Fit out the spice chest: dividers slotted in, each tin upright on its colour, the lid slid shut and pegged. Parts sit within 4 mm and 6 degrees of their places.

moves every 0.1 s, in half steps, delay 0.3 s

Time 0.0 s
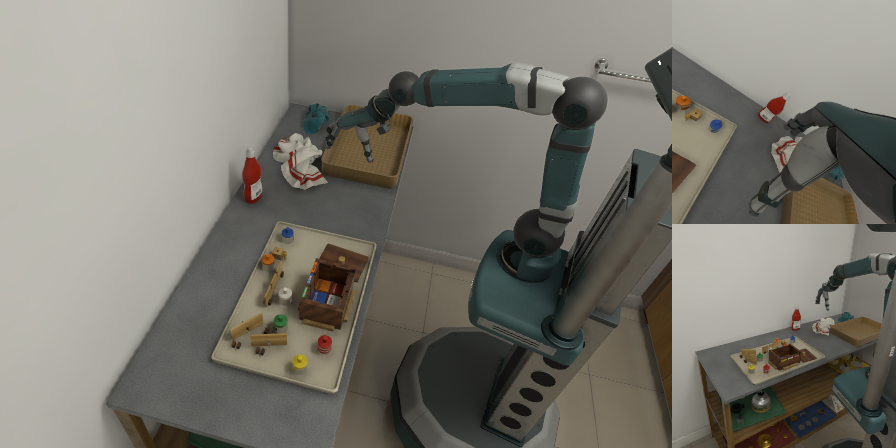C545 R525688510500600500411500546096t515488623i521606624m504606625e630617461

hold
Rm500498500
Ri498500500m500481499
Ri496500500m500456485
Ri495500500m501444462
Ri496500500m502456455
Rm502480467
Rm501495485
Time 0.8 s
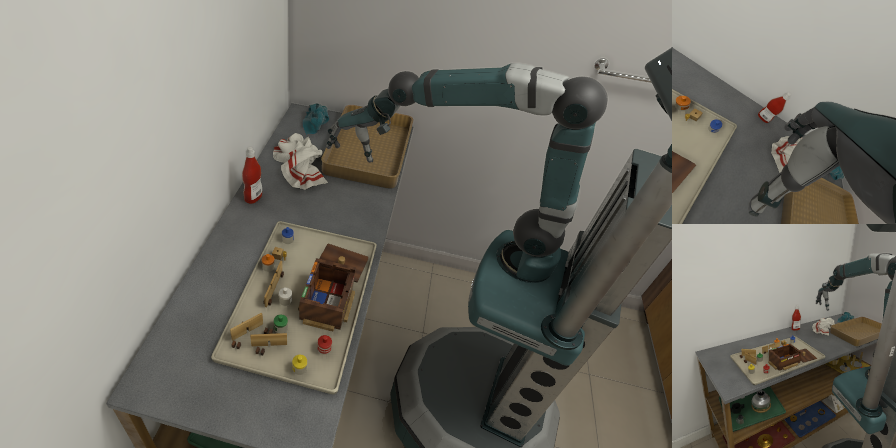C545 R525688510500600500411500546087t515488623i519605624m504575619e630617461

Rm501498493
Rm500500495
R500498500
R500492500m500500498e500492500
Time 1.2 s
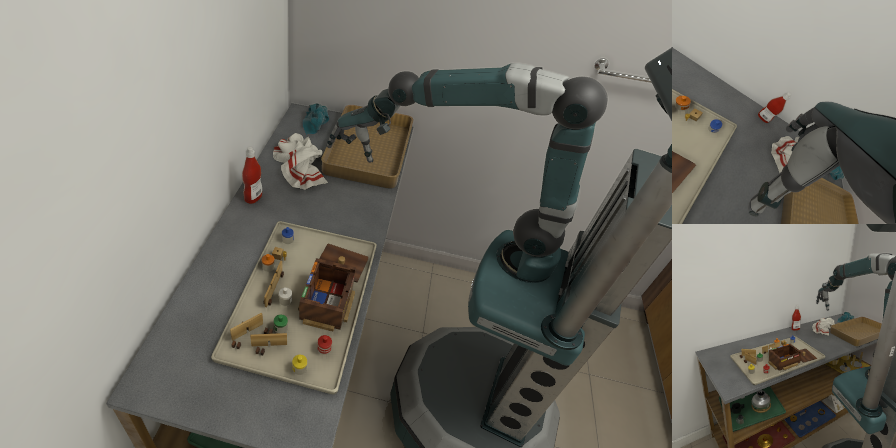C545 R525688510500600500411500546072t515488623i516605624m506544579e630617461

R500482500e500482500
R500472500e500472500
R500466500e500464500
R500458500e500458500
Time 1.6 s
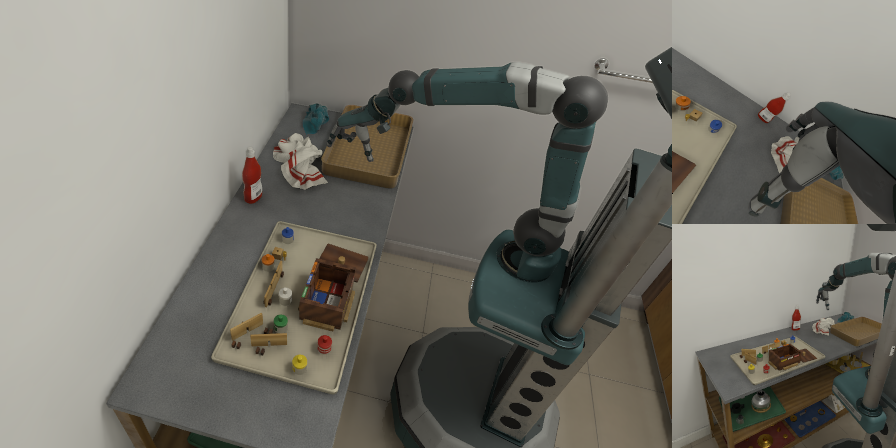C545 R525687510500600500411500546072t515488623i516605624m506544574e630616461

R500450500e500456500
R500446500e502456498
R500450500e502456500
R500456500e500456500
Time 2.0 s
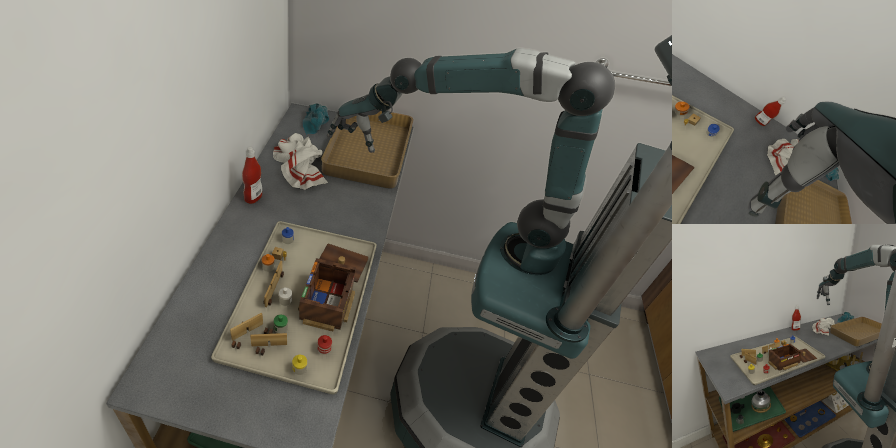C545 R525679510500600500411500546072t515488623i516605624m506543574e630609461

R500458500e500456500
R500458500e500456500
R500456500e500456500
R500454500e500456500
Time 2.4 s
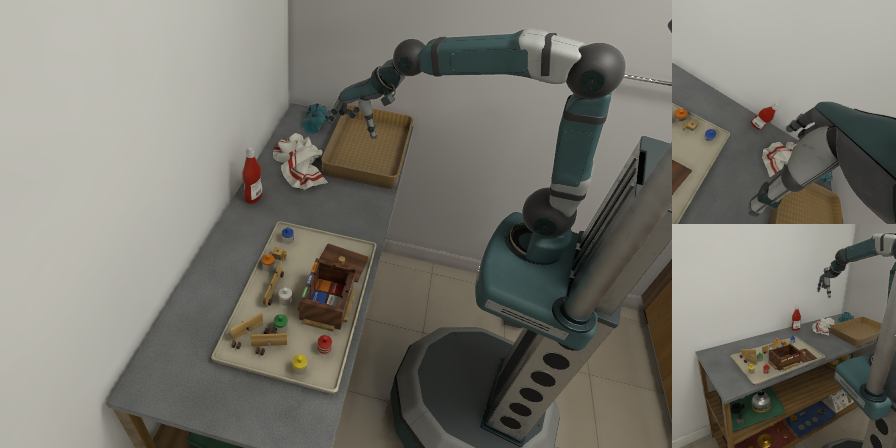C545 R525668510500600500411500546072t515488623i516605624m506543574e630600461

R500456500e500456500
R500456500e500456500
R500458500e500456500
R500456500e500456500
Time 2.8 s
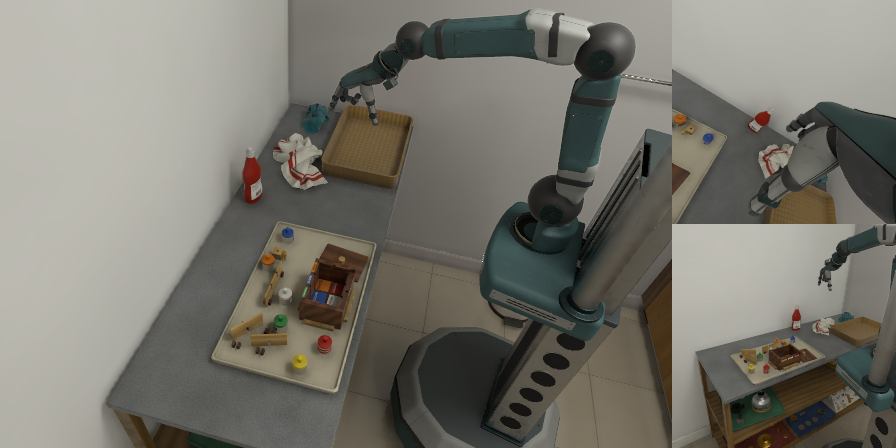C545 R525659510500600500411500546072t515488623i516605624m506543574e630591461

R502458500e500456500
R500456502e500456500
R500456502e500456500
R500458500e500456500
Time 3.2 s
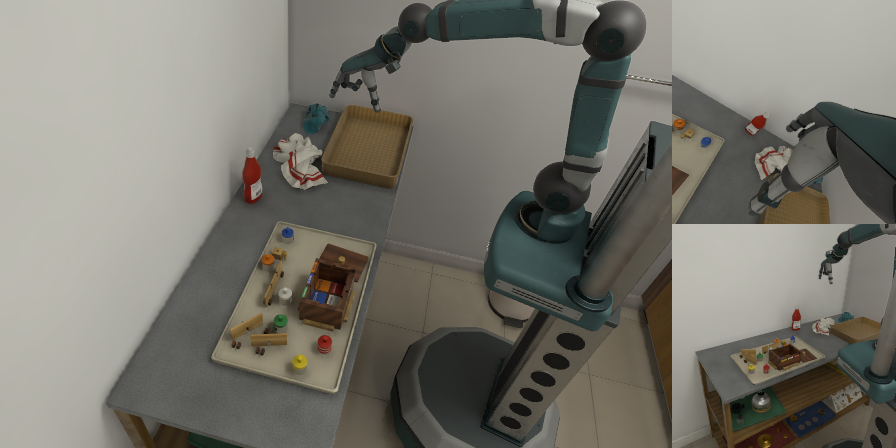C545 R525650510500600500411500546072t515488623i516605624m506543574e630581461

R500458500e500456500
R500458500e500456500
R500454500e500456500
R500456500e500456500
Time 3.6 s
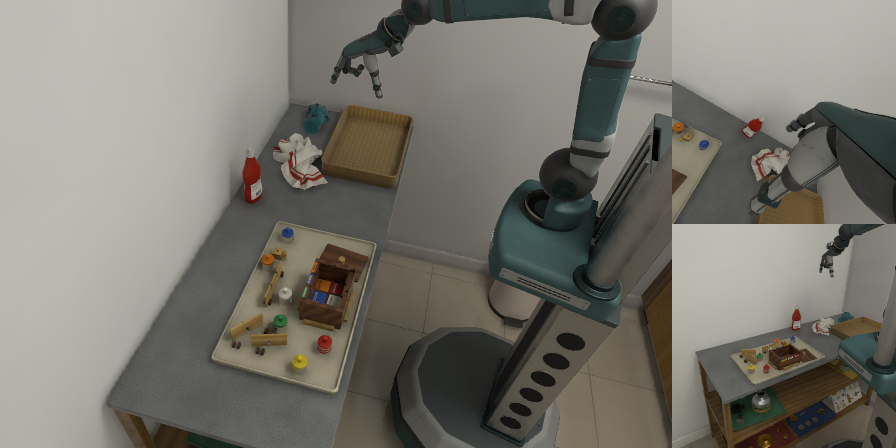C545 R525641510500600500411500546072t515488623i516605624m506543574e630572461

R500456500e500456500
R500456500e500456500
R500456500e500456500
R500458500e500456500
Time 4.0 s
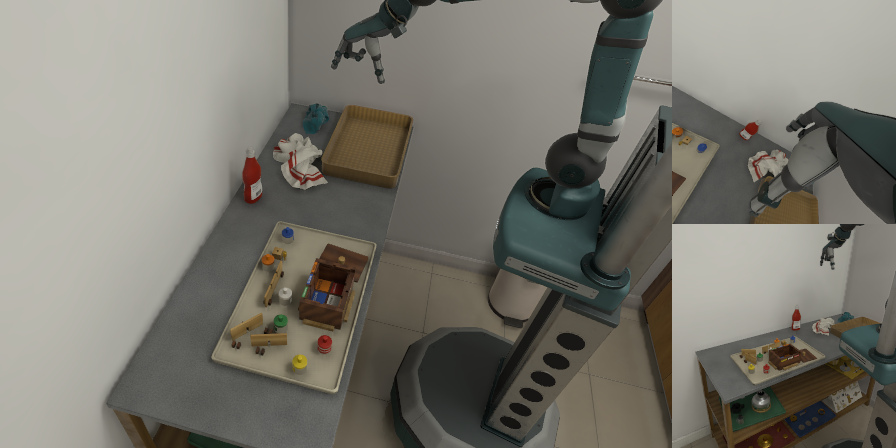C545 R525631510500600500411500546072t515488623i516605624m506543574e630563461

R500460500e500456500
R500464500e500456500
R500472500e498462500
R500480500e498474500
